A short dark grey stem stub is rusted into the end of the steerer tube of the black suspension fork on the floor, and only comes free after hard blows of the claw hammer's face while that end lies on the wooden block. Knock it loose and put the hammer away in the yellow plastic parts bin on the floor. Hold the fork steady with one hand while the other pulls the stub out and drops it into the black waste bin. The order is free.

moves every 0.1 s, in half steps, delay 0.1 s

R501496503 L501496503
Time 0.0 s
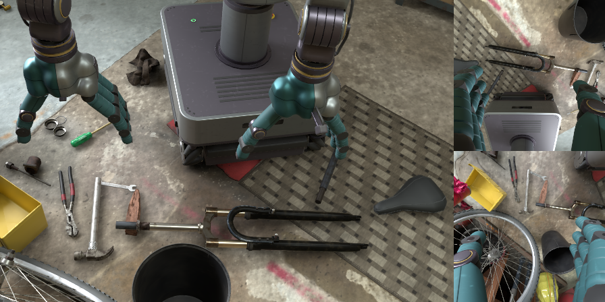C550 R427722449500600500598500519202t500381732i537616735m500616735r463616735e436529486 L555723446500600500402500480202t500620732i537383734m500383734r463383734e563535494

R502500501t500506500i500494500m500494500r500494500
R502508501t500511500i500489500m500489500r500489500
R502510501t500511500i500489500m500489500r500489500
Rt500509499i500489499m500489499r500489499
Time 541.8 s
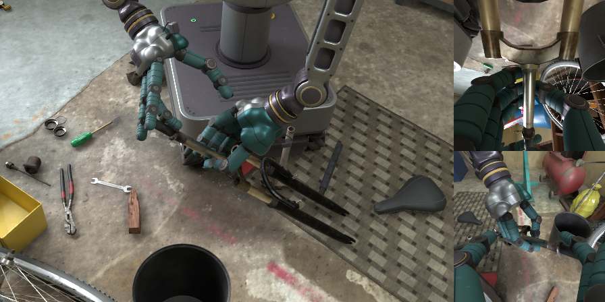C550 R499725477563547438431496428150t500407733i537664707m500585735r463663708e386621602 L508759463436577498504501400000t500518730i537489733m500491734r463490734e579585493

R493494501491496485500t500498500m500497500
R494496500491494485500t500504501i500497503m500488501r500498501
R495496502492496488500t500511501i500492507m500479501r500493506
R496494500492496488500t500514501i500488510m500480500r500489509
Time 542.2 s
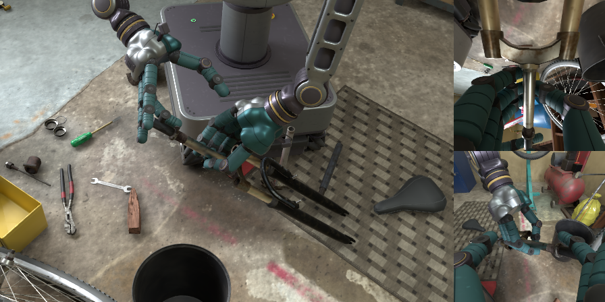C550 R497724477569536437433498426139t500410733i537663708m500577735r463660710e389625608 L508759463436577498504501400000t500518730i537489733m500491733r463491734e579585493

R497494501494496489500t500502499i500503497m500510499r500506494 Li500505498m500508497
R496496500493496491500r500511490
R497494501494498493500r500515486 Lt500487495r500508497
R497494501496498494500i500503497m500506500r500510491 Lt500487494
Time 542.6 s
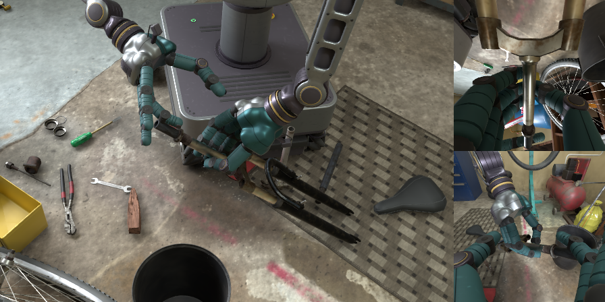C550 R496723477573528438435499424135t500416732i537663708m500579735r463657713e392629609 L508759463436577498504501400000t500516730i537492732m500492733r463493733e579585493

R497496501496498494500r500504496
R498496499496498494500r500504496 Lt500486494m500509497r500509496
R504500502r500504496
R514506502r500504496
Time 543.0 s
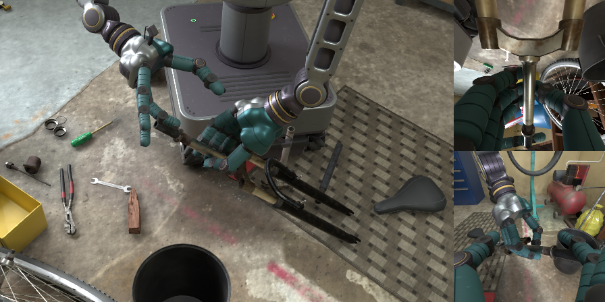C550 R496723477575523438436499423139t500415732i537664707m500583735r463657713e394631609 L508759463436577498504501400000t500516730i537492732m500492733r463493733e579585493

R525514502r500504496
R529518503 Li500503499
R529520503r500506494
R527516502r500507494
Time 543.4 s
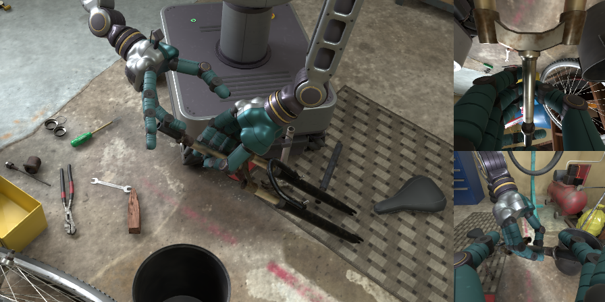C550 R500726477575523438436499423139t500415732i537664706m500582735r463657713e396635609 L508759463436577498504501400000t500515730i537493731m500492734r463493733e579585493

R521510502m500501500r500509492 Lr500510496
R512504503500500500500r500506495
Rr500504496 Li500501500
hold
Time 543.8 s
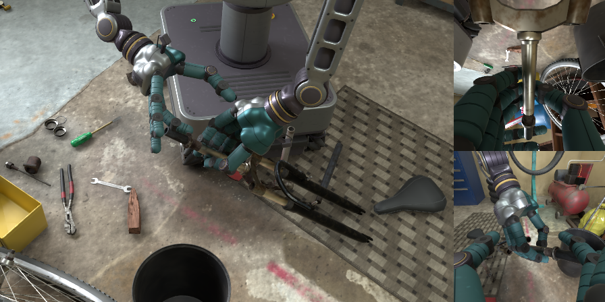C550 R504729477575523438436499423139t500415732i537664706m500582735r463662709e399638609 L508759463436577498504501400000t500515730i537494731m500492734r463493734e579585493

Lm500510497
Rt500498500m500502500r500504496
Rt500492500m500508500 Lt500486494
Rt500487500m500513500 Li500502500m500510496
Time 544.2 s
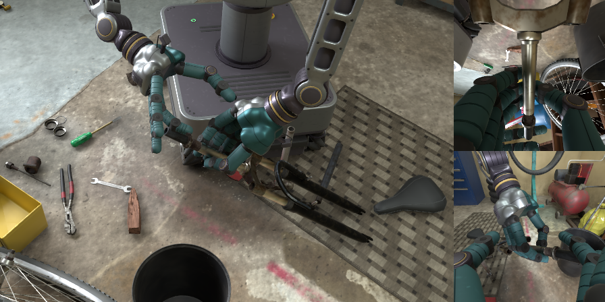C550 R504729477575523438436499423141t500414732i537664706m500583735r463661710e399638609 L508759463436577498504501400000t500515730i537494731m500492734r463493734e579585493

Rt500487500m500513500
Rt500489500
Li500502499r500511496
Rt500497500
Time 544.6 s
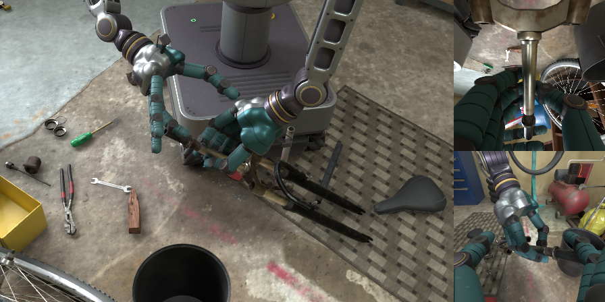C550 R504729477575523438436499423168t500401732i537664706m500597735r463661710e399638609 L508759463436577498504501400000t500515730i537494732m500492734r463493734e579585493

Lt500485494
Lr500511495
R502496501t500495500m500506500 Li500502499
R504498502t500498500m500502499 Lm500511496
R506500502499500502500t500494500m500506500
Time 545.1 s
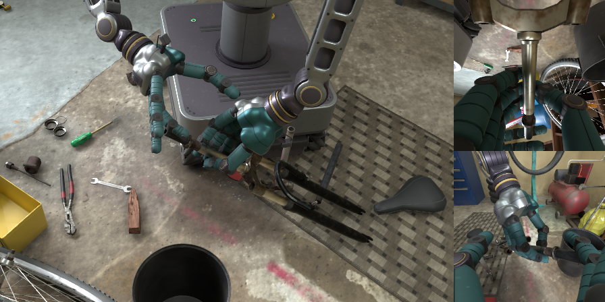C550 R504729477575523438436499423172t500398732i537664706m500598735r463661710e399638609 L508759463436577498504501400000t500515730i537495732m500492734r463493734e579585493

R506500502500500506500t500499500m500501500 Lr500512495
R504496502500500506500t500494500m500507500 Lt500484493
Rt500495501m500510500
Rt500487500m500513500 Li500503499
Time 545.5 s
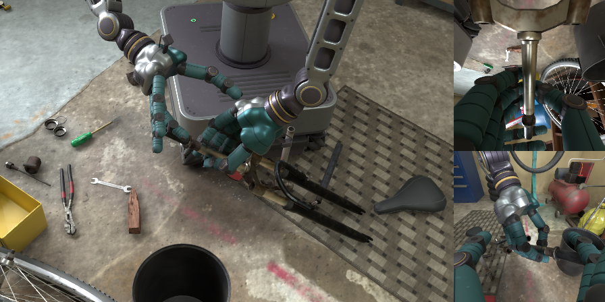C550 R505729477574525438436498423182t500394732i537664706m500604735r463661710e399638609 L508759463436577498504501400000t500515730i537495732m500492735r463493734e579585493

hold
Rm500504500
hold
hold
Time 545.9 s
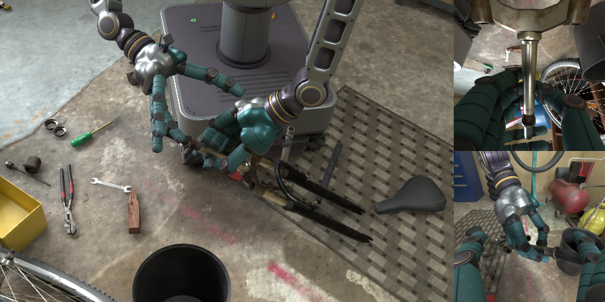C550 R504729477574525438436497423202t500381732i537664706m500617735r463661710e399638609 L508759463436577498504501400000t500515731i537495732m500492735r463493735e579585493

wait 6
Rt500505500m500495500r500503497 Lr500512494
R500496500501500498500t500511500m500490500
Rt500512500m500489500
R498496499500500496500t500510500m500489500
R500496500500500496500t500508500m500489500
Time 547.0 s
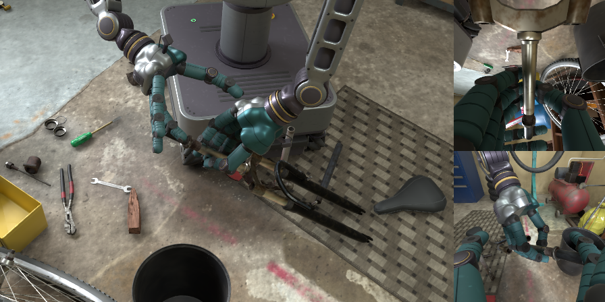C550 R504729477574525438436498423189t500390732i537664706m500607735r463660711e399638608 L508759463436577498504501400000t500515731i537495732m500492735r463493734e579585493

R500496500500500496500t500506500m500489500
R500494500500500496500t500506499m500490499
R497494501500500496500t500506499m500489499
Rt500507500m500489500
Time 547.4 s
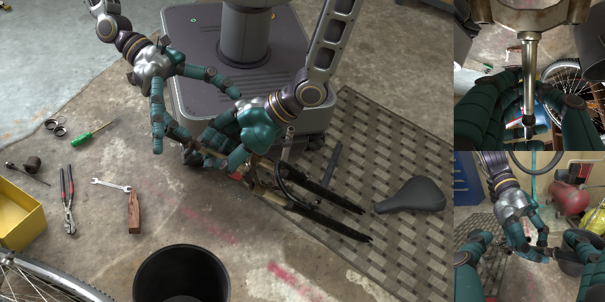C550 R504729476575522438436500423167t500398732i537664706m500594735r463660711e400639608 L508759463436577498504501400000t500515731i537495732m500492735r463493734e579585493

R500496500499500497500t500508500m500495500
R500494500500500496500t500509500m500496500
Rt500509500m500498500
R500496500499502497500t500499500m500497500
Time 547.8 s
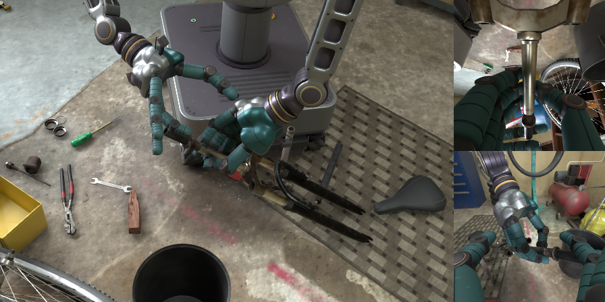C550 R503729476576520438436502423150t500407732i537664706m500585734r463660711e400639608 L508759463436577498504501400000t500515731i537495732m500492735r463493734e579585493

R500496500499502497500t500505501i500495505m500486501r500501499e499502491
Rt500502500i500501500m500499500r500505496
R502496501501500498500t500505500m500502500
R510502502t500503499i500502498
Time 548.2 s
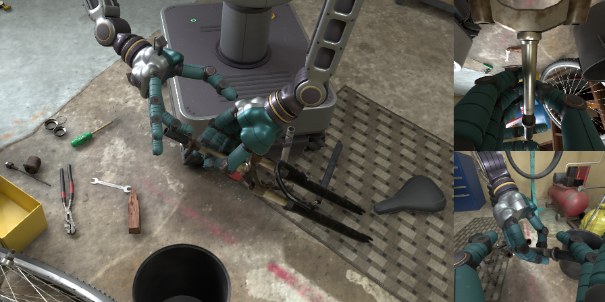C550 R503728476575519437435503424137t500411732i537663708m500576735r463659712e400639607 L508759463436577498504501400000t500515731i537495732m500492735r463493734e579585493

R519508501
R523512501
R523512501t500501500m500502500
R523512503i500503497e509512484
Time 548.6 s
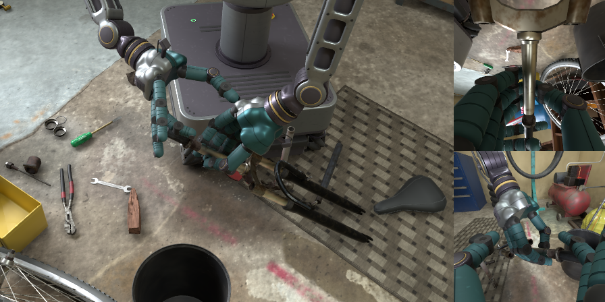C550 R506730476576518437436504424139t500414732i537662709m500582735r463664707e402642606 L508759463436577498504501400000t500515731i537495732m500492735r463493734e579585493

R523512503e506508481
R523510503e504508480
R519510501i500504496e505508483
R513504501
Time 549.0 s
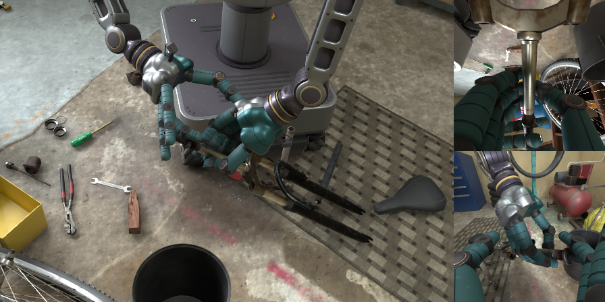C550 R511733476576518437435504424140t500415732i537661709m500583735r463664707e403644604 L508759463436577498504501400000t500515731i537495732m500492735r463493734e579585493

hold
hold
Rt500497500m500503500
Rt500491500m500510499
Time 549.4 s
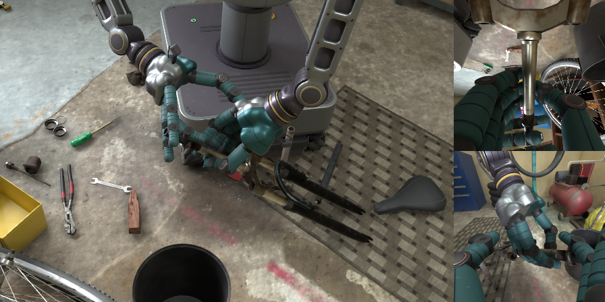C550 R512734476575519437435504424140t500415732i537661710m500583735r463664706e404644603 L508759463436577498504501400000t500515731i537495732m500492735r463493734e579585493

Rt500488500m500516499
Rm500516499
R499498502t500494500m500514499
Rm500511498
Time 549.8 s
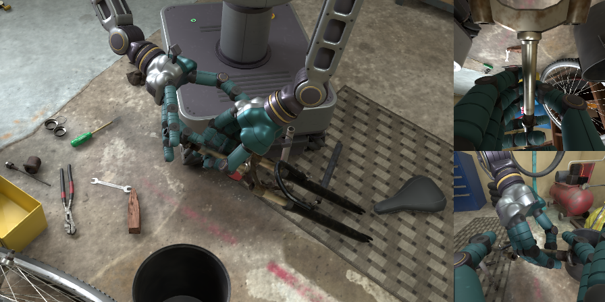C550 R512734476576519437436504424160t500405732i537661710m500593735r463665706e404644603 L508759463436577498504501400000t500515731i537495732m500492735r463493734e579585493

Rm500509498
Rr500498502
Rt500497500m500511497r500497502
Rt500491500m500517497r500497503
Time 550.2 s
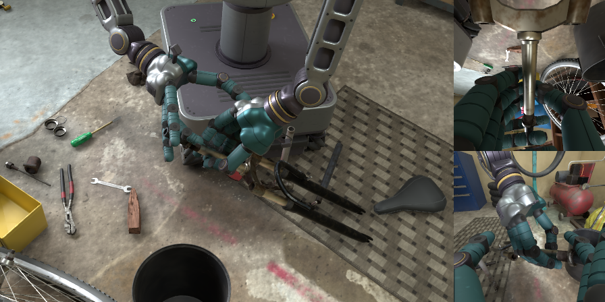C550 R512734476576519437436504424166t500402732i537661710m500596735r463666705e404644603 L508759463436577498504501400000t500515731i537495732m500492735r463493734e579585493

R500498500t500496500m500514497r500496503
R500498500499500502500t500493500m500518496
R500498500500500504500t500492501m500522495r500495505
R500498500t500488500m500525494r500496504
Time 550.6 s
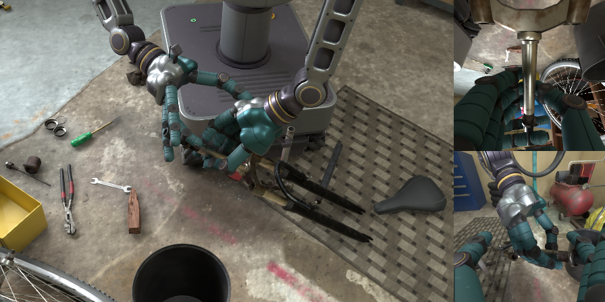C550 R513734476576519437436503424178t500396732i537661710m500603735r463665705e404644603 L508759463436577498504501400000t500515731i537495732m500493735r463494734e578585493

Rt500492500m500522494
Rt500495499m500518493
Rr500491508
Rt500499500r500490509
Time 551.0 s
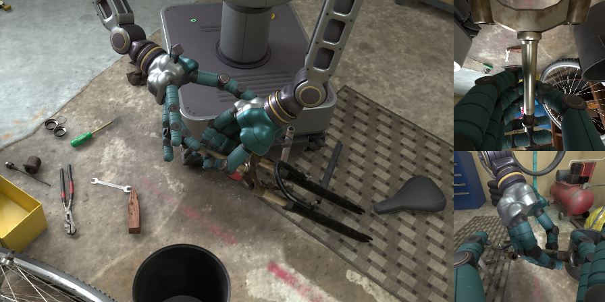C550 R513734477575520437436503424202t500385732i537661710m500615735r463668703e404644603 L508759463436577498504501400000t500515731i537495732m500493735r463494734e578585493

Rm500513493r500490509
Rr500490509
Rr500489509
Rr500489510
R497500501500498504500m500515493r500489510
R497504501501498509500r500489510
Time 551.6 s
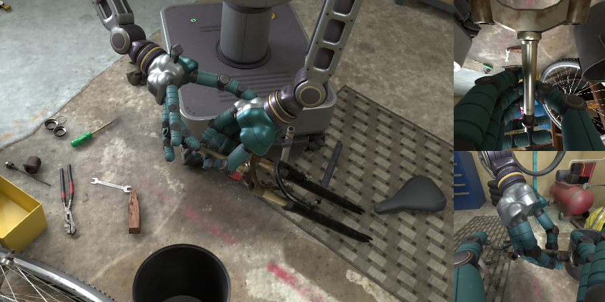C550 R513734477575520437436503423200t500384732i537661710m500613735r463665705e404644603 L508759463436577498504501400000t500515731i537495732m500493735r463494734e578585493

R497508503501498513500
R498510504500498515500
R498510504500498515500r500487512
R497510501501498513500m500517492r500486512
